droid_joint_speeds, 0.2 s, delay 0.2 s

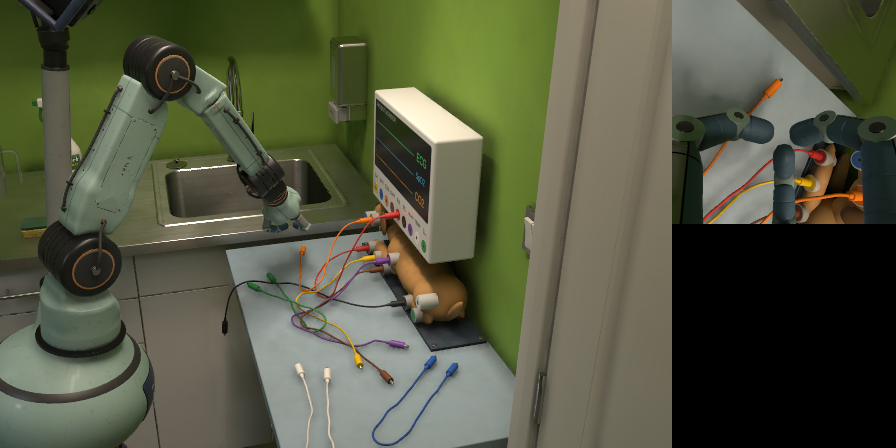R joints -26 18 122 96 17 -73, 438 315 111, 35 54 -76, 91 -1 41, 14, tips 0 -18 131, 12 7 130, -12 7 130. Torso joints 282. Camera 130 -1302 887, 23 88 -43, 97 -25 -1

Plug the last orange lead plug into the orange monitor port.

[-0.02, 0.27, -0.11, 0.07, -0.03, 0.04, 0.83, 0.000, 0.000, 0.000, 0.000, 0.000, 0.000, 0.000, 0.000, 0.000, 0.000]
